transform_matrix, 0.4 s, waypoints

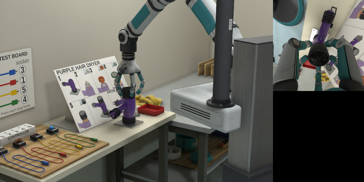R 631 85 157, 0 0 -100, 97 -25 0, 69, tips 0 -42 147, 40 -13 146, 25 35 146, -25 34 147, -40 -13 146. Camera -1032 1162 706, 80 -54 -27, -56 -83 0
matrix: 0.251 0.968 0.001 0.631 0.968 -0.251 -0.001 0.085 -0.001 0.001 -1.000 0.157; gripper: 0.069; thumb: 0.000 -0.042 0.147; index: 0.040 -0.013 0.146; middle: 0.025 0.035 0.146; ring: -0.025 0.034 0.147; little: -0.040 -0.013 0.146

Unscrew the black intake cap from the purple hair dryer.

matrix: 0.411 0.911 0.000 0.631 0.911 -0.411 -0.001 0.085 -0.001 0.000 -1.000 0.158; gripper: 0.068; thumb: 0.000 -0.040 0.147; index: 0.039 -0.012 0.146; middle: 0.025 0.034 0.146; ring: -0.024 0.033 0.147; little: -0.039 -0.012 0.146
